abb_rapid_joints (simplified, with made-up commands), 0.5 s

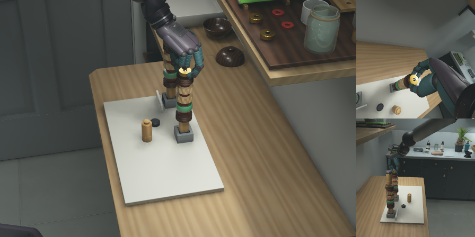R joints -36 39 -24 86 -14 28 51, 647 146 238, -1 2 -100, 94 -33 -2, 23, tips 14 28 124, 24 66 125, 6 66 125, -10 42 56, -22 41 52. Torso joints 767. Base. Camera 816 -1091 1061, -12 78 -62, 99 15 1
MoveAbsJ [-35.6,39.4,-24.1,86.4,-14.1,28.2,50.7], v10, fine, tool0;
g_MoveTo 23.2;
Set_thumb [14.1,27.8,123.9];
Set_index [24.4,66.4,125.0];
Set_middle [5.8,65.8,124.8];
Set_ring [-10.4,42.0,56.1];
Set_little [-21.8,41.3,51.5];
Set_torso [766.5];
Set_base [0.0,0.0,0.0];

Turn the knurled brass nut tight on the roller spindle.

MoveAbsJ [-45.6,53.4,-39.2,67.8,-7.0,62.4,87.8], v150, fine, tool0;
g_MoveTo 8.7;
Set_thumb [17.2,49.9,116.8];
Set_index [21.8,55.2,121.3];
Set_middle [5.6,56.0,121.6];
Set_ring [-10.1,41.8,56.5];
Set_little [-21.3,40.8,52.2];
